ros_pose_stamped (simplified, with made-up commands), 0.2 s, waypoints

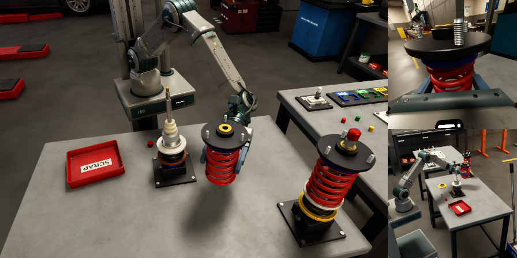R 772 -8 168, 66 -72 -21, -74 -67 1, 79. Base. Camera 1134 -256 618, -71 34 -62, 43 90 0
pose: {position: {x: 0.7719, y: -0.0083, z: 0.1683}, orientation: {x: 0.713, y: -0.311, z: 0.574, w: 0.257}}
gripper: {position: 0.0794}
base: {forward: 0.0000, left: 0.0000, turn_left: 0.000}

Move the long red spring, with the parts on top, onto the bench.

pose: {position: {x: 0.7939, y: -0.0078, z: 0.1191}, orientation: {x: 0.711, y: -0.315, z: 0.572, w: 0.261}}
gripper: {position: 0.0693}
